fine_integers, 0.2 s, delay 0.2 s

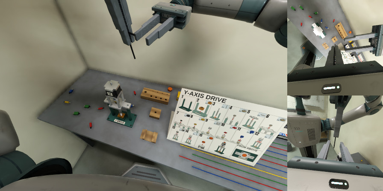R 486 66 1255, -79 55 -26, 57 82 0, 40. L 436 102 1271, 22 -15 -96, 79 -55 27, 3. Base. Head 9 50. Camera 132 12 1397, 63 10 -77, 15 -99 0
48570,6631,125507,-5569,-17654,-4264,4009,43570,10232,127059,25708,13383,1833,309,0,0,0,1513,8721

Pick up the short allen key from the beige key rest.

50024,5600,125980,-5554,-17662,-4246,4009,43565,10231,127067,25708,13383,1827,44,4,4,-1,1513,8697
